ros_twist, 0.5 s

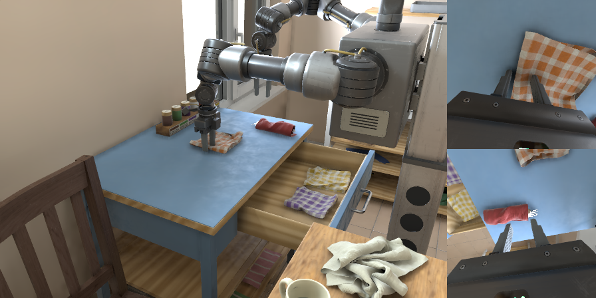R 508 -203 920, 0 -1 -100, 100 1 0, 38. L 599 62 775, 0 -4 -100, 1 -100 4, 40. Base. Camera -115 1179 1385, 46 -78 -43, -87 -50 -1

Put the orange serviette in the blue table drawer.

right_twist: {linear: {x: 0.000, y: 0.000, z: 0.000}, angular: {x: 0.00, y: 0.00, z: 0.00}}
right_gripper: {position: 0.038}
left_twist: {linear: {x: 0.000, y: -0.004, z: -0.010}, angular: {x: 0.00, y: 0.00, z: 0.00}}
left_gripper: {position: 0.035}
cmd_vel: {linear: {x: 0.000, y: 0.000}, angular: {z: 0.000}}
